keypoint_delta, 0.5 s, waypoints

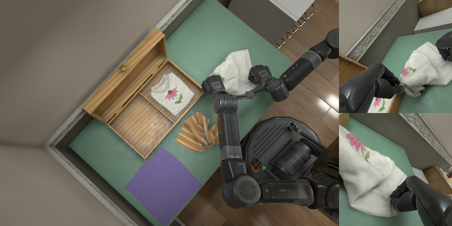R 388 1315 366, 0 100 2, -29 -2 96, 0, tips 15 40 125, 22 51 126, 4 49 126, -12 47 121, -28 49 109. L 195 1211 293, 1 100 0, 22 0 -97, 0, tips 14 -37 125, 21 -53 126, 2 -51 126, -12 -47 122, -28 -49 109. Base. Camera 2115, 0 99 15, 100 0 0

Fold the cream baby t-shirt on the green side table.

R512453506501500500500500500t505537480i496477489m501489494r500500500l500500500 L510483505500500501498500500t505459479i497524489m502512494r500500500l500499500 B500500500
